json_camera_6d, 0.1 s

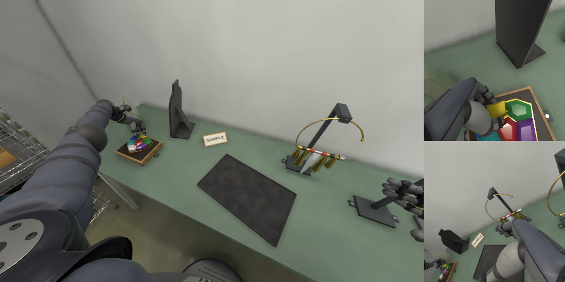R 354 118 257, -83 -14 54, 54 -46 70, 96, tips 15 -12 123, 21 106 124, 4 106 125, -13 107 122, -28 104 102. L -403 -28 808, 23 89 39, -24 44 -87, 15, tips 15 -25 125, 15 -67 126, 6 -44 66, -10 -42 59, -22 -41 53. Base. Camera 619, 0 -71 -70
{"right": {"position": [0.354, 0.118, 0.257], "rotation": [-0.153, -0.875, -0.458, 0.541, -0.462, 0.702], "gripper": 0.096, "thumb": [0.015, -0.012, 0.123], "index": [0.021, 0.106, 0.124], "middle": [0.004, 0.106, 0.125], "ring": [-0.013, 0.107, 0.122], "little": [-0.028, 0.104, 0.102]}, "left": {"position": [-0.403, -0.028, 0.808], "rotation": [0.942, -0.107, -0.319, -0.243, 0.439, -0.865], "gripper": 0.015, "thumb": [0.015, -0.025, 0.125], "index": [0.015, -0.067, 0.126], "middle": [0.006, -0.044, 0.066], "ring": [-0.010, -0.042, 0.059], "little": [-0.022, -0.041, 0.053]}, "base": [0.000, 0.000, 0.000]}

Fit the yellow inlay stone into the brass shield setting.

{"right": {"position": [0.354, 0.118, 0.256], "rotation": [-0.154, -0.875, -0.459, 0.541, -0.463, 0.702], "gripper": 0.096, "thumb": [0.015, -0.012, 0.123], "index": [0.021, 0.106, 0.124], "middle": [0.004, 0.106, 0.125], "ring": [-0.013, 0.107, 0.122], "little": [-0.028, 0.104, 0.102]}, "left": {"position": [-0.403, -0.028, 0.808], "rotation": [0.942, -0.107, -0.319, -0.243, 0.439, -0.865], "gripper": 0.017, "thumb": [0.015, -0.024, 0.125], "index": [0.015, -0.069, 0.126], "middle": [0.006, -0.045, 0.066], "ring": [-0.011, -0.042, 0.059], "little": [-0.021, -0.040, 0.054]}, "base": [0.000, 0.000, 0.000]}
